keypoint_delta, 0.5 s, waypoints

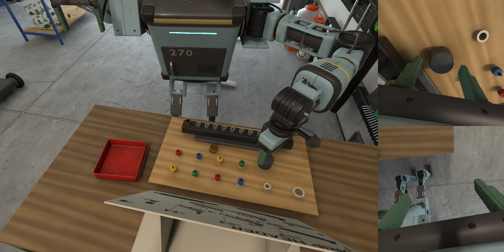R -345 305 714, 0 100 0, -100 0 7, 110. L 244 565 390, 0 100 0, -79 0 -61, 64. Base. Camera 629, -1 74 67, 100 1 0

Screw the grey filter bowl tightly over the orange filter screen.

R500500500 L499503498500500499499501500 B500500500
